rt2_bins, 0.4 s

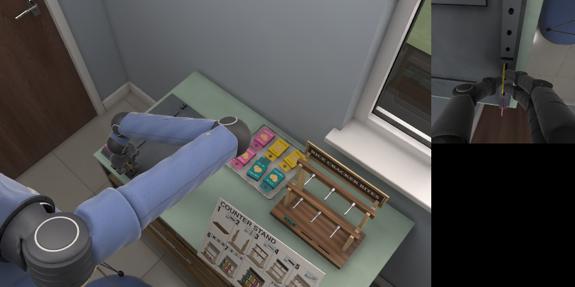R 547 133 76, 15 21 -97, -97 21 -10, 0, tips 0 -12 177, 15 11 178, -15 11 178. Base. Camera 18 -694 1620, 43 31 -85, 52 -85 -4

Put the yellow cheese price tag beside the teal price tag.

0 137 94 162 128 128 128 255 128 128 128 128 128 128 128 128 128 128 128 128
